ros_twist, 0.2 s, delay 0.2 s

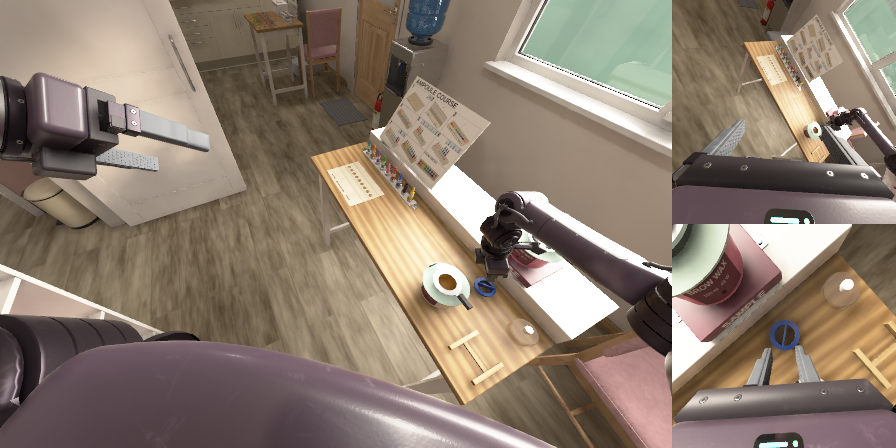R 556 -342 106, 2 -34 -94, -100 -7 0, 32. L 321 301 576, 66 -31 -69, 3 -90 44, 110. Base. Camera 126 21 768, 58 16 -80, 27 -96 0

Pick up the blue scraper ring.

right_twist: {linear: {x: 0.003, y: -0.029, z: -0.076}, angular: {x: 0.00, y: 0.01, z: -0.32}}
right_gripper: {position: 0.029}
left_twist: {linear: {x: 0.000, y: 0.000, z: 0.000}, angular: {x: 0.00, y: 0.00, z: 0.00}}
left_gripper: {position: 0.110}
cmd_vel: {linear: {x: 0.000, y: 0.000}, angular: {z: 0.00}}
